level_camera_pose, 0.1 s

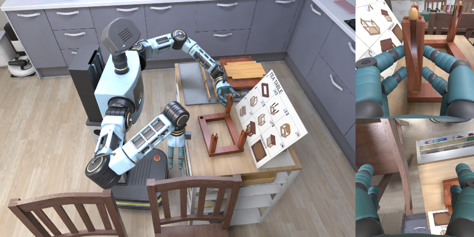R -7 839 562, 0 100 0, 6 0 100, 112, tips 19 -66 131, 19 66 131, -19 66 131, -19 -66 131. L 270 964 961, 18 14 -97, -98 3 -18, 17, tips 19 16 130, 19 -18 130, -19 -17 131, -19 17 130. Base. Camera 1076, 0 75 66, 100 0 0
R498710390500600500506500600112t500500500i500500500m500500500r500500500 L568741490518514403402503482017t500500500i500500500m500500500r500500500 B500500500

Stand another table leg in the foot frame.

L568742490518515403402502482003t500477489i501537477m500536478r500465479
